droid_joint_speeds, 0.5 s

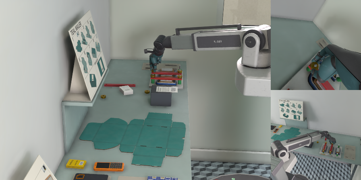R joints 30 78 130 -28 -51 51, 623 -393 68, 0 1 -100, 38 -93 -1, 19, tips 11 29 120, 24 61 122, 5 65 123, -8 28 65, -17 31 57. Torso joints 697. Base. Camera 249 2149 941, 17 -91 -37, -98 -19 0

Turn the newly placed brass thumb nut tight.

[-0.04, 0.00, 0.021, -0.12, -0.17, 0.37, 1.00, -0.002, -0.002, 0.002, 0.000, -0.003, 0.000, 0.000, -0.007, -0.002, 0.000, 0.000, 0.000, 0.000, 0.000, 0.000, 0.000, 0.000, 0.000, 0.000]
